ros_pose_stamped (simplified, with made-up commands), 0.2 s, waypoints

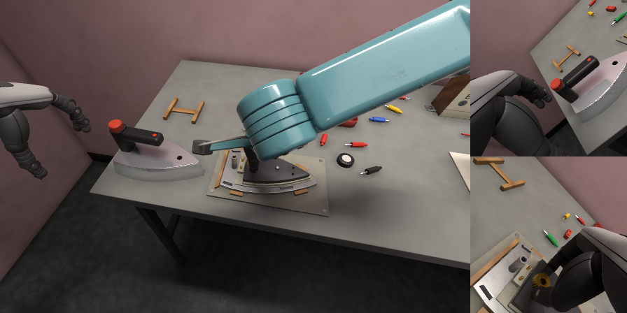R 488 -75 848, -1 1 -100, 97 -22 -1, 8, tips 15 30 124, 16 63 125, 6 44 63. L 479 245 938, 0 0 -100, -96 29 0, 84, tips 15 3 124, 24 -96 125, 7 -97 125. Base. Camera 213 -8 1203, 63 -7 -77, -10 -99 0
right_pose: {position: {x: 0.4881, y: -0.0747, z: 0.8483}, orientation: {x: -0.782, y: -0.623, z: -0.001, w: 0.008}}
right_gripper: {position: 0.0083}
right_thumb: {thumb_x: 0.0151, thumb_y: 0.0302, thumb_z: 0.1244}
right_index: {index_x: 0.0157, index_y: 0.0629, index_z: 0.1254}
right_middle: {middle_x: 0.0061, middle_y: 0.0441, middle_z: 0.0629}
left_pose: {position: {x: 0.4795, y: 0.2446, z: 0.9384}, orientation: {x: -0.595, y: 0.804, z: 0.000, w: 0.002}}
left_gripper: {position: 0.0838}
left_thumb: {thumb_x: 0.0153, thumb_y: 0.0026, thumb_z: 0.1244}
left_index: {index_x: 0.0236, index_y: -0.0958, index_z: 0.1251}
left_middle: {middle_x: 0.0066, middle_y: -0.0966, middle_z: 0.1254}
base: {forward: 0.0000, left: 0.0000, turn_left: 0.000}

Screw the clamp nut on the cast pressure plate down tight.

right_pose: {position: {x: 0.4884, y: -0.0738, z: 0.8481}, orientation: {x: -0.912, y: -0.411, z: 0.000, w: 0.005}}
right_gripper: {position: 0.0000}
right_thumb: {thumb_x: 0.0173, thumb_y: 0.0455, thumb_z: 0.1197}
right_index: {index_x: 0.0180, index_y: 0.0470, index_z: 0.1200}
right_middle: {middle_x: 0.0061, middle_y: 0.0441, middle_z: 0.0628}
left_pose: {position: {x: 0.4797, y: 0.2445, z: 0.9378}, orientation: {x: -0.595, y: 0.804, z: 0.000, w: 0.001}}
left_gripper: {position: 0.0839}
left_thumb: {thumb_x: 0.0152, thumb_y: 0.0033, thumb_z: 0.1245}
left_index: {index_x: 0.0237, index_y: -0.0959, index_z: 0.1251}
left_middle: {middle_x: 0.0065, middle_y: -0.0968, middle_z: 0.1251}
base: {forward: -0.0001, left: -0.0001, turn_left: 0.000}
